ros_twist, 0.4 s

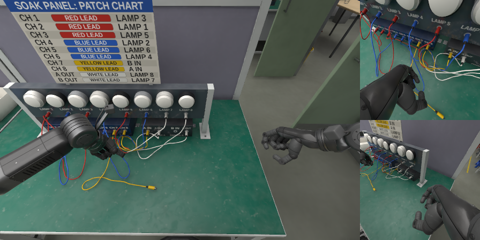R 348 -280 1028, -20 46 -86, 95 31 -6, 13, tips 17 27 106, 17 67 108, 6 44 74, -10 40 66, -21 39 59. L 408 224 930, -9 -55 -83, -58 -65 49, 12, tips 17 -28 106, 17 -67 108, 6 -43 74, -10 -40 65, -21 -39 59. Base. Head 0 47. Camera 70 -1 1485, 68 0 -73, 0 -100 0

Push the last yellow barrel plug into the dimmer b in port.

right_twist: {linear: {x: 0.000, y: 0.000, z: 0.000}, angular: {x: 0.00, y: 0.00, z: 0.00}}
right_gripper: {position: 0.013}
right_thumb: {thumb_x: 0.000, thumb_y: 0.000, thumb_z: 0.000}
right_index: {index_x: 0.000, index_y: 0.000, index_z: 0.000}
right_middle: {middle_x: 0.000, middle_y: 0.000, middle_z: 0.000}
right_ring: {ring_x: 0.000, ring_y: 0.000, ring_z: 0.000}
right_little: {little_x: 0.000, little_y: 0.000, little_z: 0.000}
left_twist: {linear: {x: -0.082, y: -0.088, z: -0.022}, angular: {x: 0.19, y: -0.44, z: -0.91}}
left_gripper: {position: 0.013}
left_thumb: {thumb_x: 0.000, thumb_y: 0.000, thumb_z: 0.000}
left_index: {index_x: 0.000, index_y: 0.000, index_z: 0.000}
left_middle: {middle_x: 0.000, middle_y: 0.000, middle_z: 0.000}
left_ring: {ring_x: 0.000, ring_y: 0.000, ring_z: 0.000}
left_little: {little_x: 0.000, little_y: 0.000, little_z: 0.000}
cmd_vel: {linear: {x: 0.000, y: 0.000}, angular: {z: 0.000}}
head: {pan: 0.00, tilt: 0.00}
